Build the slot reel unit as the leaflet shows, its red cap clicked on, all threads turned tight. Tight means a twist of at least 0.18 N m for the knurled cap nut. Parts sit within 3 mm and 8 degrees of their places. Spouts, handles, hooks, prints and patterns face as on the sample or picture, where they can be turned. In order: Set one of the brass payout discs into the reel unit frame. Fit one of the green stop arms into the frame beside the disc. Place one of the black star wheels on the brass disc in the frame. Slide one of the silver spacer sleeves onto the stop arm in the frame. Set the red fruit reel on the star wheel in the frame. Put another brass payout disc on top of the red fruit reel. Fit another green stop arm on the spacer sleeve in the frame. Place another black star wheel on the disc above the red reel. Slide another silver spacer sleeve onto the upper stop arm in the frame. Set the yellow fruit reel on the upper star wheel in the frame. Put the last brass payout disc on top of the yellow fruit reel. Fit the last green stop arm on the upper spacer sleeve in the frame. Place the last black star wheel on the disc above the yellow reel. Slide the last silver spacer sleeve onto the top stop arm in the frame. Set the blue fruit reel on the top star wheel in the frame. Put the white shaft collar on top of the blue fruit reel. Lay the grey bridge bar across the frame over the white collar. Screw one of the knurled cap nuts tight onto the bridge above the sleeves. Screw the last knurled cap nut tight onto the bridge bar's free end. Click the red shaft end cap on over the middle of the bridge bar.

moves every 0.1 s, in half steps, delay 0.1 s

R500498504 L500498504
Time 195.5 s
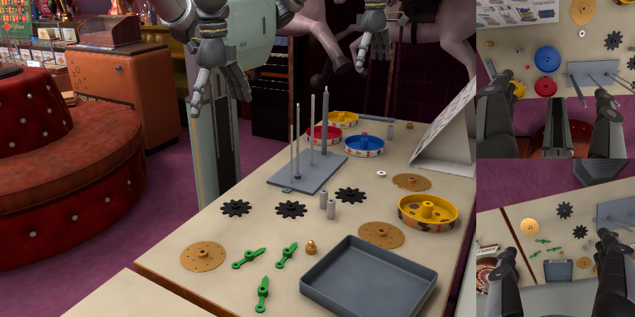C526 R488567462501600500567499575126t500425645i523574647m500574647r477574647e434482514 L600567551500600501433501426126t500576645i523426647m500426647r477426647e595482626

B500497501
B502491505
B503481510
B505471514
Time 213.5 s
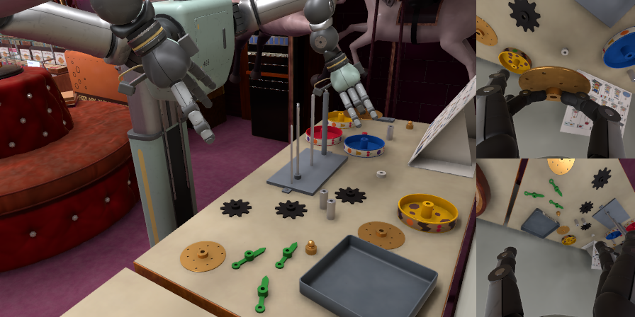C526 R485557411549587511491493599126t500424645i523603629m500574647r477603629e382506436 L583593510548586484518507598019t500516628i523421645m500480630r477422645e573511586

L425426534500472502500e428380474
L418432539500474502500e417382483
L418452545502480502500e414396493
L420472550502486502500e416414501
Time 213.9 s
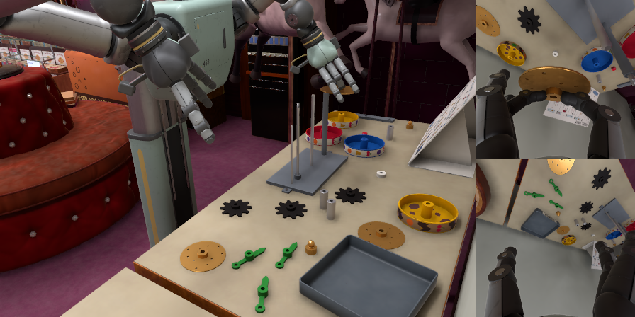C526 R485557411549587511491493599126t500424645i523603629m500574647r477603629e382506436 L567577517550586495497508600019t500516628i523421645m500480630r477422645e558484582

L434494545e432438500
L453510534e452460496
L474522520e477486486
L489524509e495504484
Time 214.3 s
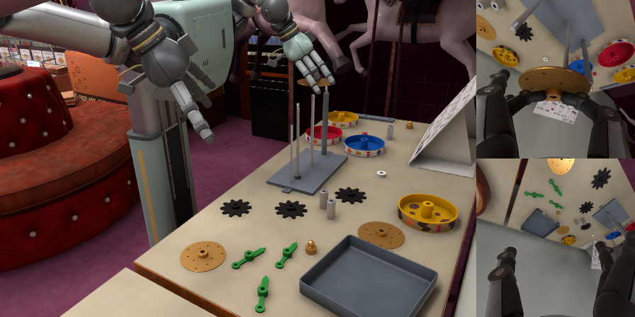C526 R485557411549587511491493599126t500424645i523603629m500574647r477603629e382506436 L553575526550586498491507599019t500516628i523422645m500480630r477422645e543470582

L496516504t500483488i500501500m500526484
hold
hold
hold
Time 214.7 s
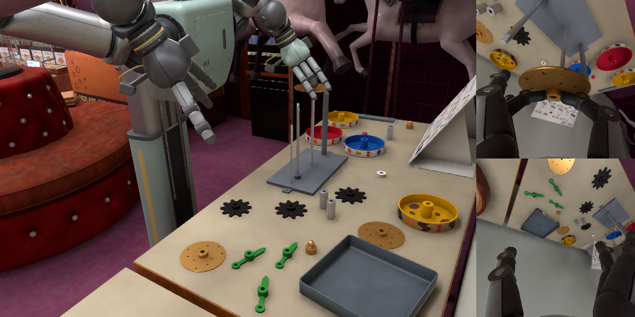C526 R486557411549587511491493599126t500424645i523603629m500574647r477603629e382506436 L552579527550587499491507599019t500516628i523423645m500480630r477422645e543470579

Li500495498
Li500484491
Li500483490
Li500483489
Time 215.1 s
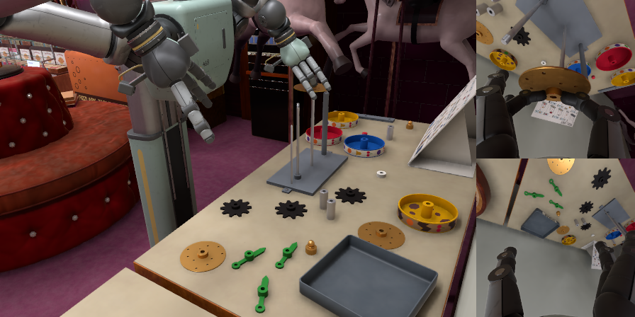C526 R485557411549587511491493599126t500424645i523603629m500574647r477603629e382506436 L552579527549587499491507599019t500516628i523417643m500480630r477422645e543470580

Li500486489
hold
hold
hold
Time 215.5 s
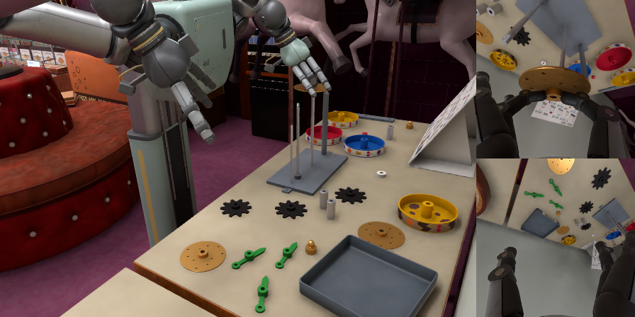C526 R485557411549587511491493599126t500424645i523603629m500574647r477603629e382506436 L552579527549587499491507599019t500516628i523399630m500480630r477422645e543470580

hold
L500500504
L501504506500500498500
L501508508502500496500
L499508508
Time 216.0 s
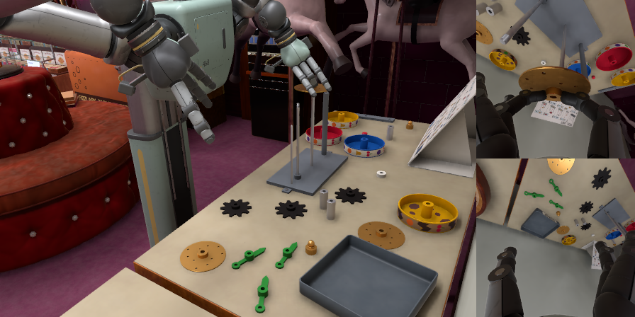C526 R485557411549587511491493599126t500424645i523603629m500574647r477603629e382506436 L552579527550587499491507599019t500516628i523397628m500480630r477422645e543471579

L499508508502500498500
L501508508
L501508508500500498500
L499508508500500498500
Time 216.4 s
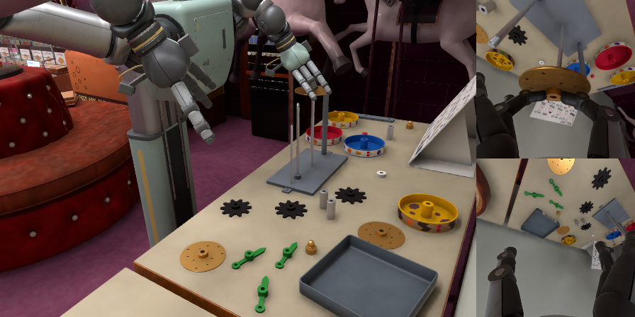C526 R485557411549587511491493599126t500424645i523603629m500574647r477603629e382506436 L553582528551586500491505599019t500516628i523397628m500480630r477422645e543471577

L499508508502500498500
L500508506
L500508504
L500508504
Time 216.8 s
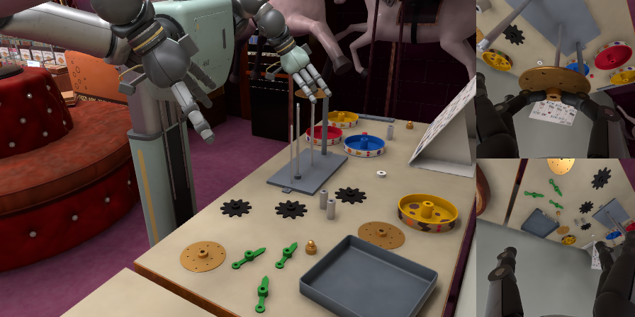C526 R485557411549587511491493599126t500424645i523603629m500574647r477603629e382506436 L553584529552585501491504600019t500516628i523397628m500480630r477422645e544472575

L500506502
L498506502
L498506504
L498506504
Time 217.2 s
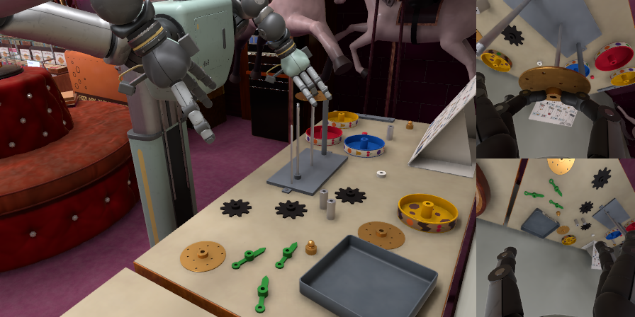C526 R485557411549587511491493599126t500424645i523603629m500574647r477603629e382506436 L553586529552585501491504600019t500516628i523397628m500480630r477422645e544474573

hold
hold
hold
L500506502
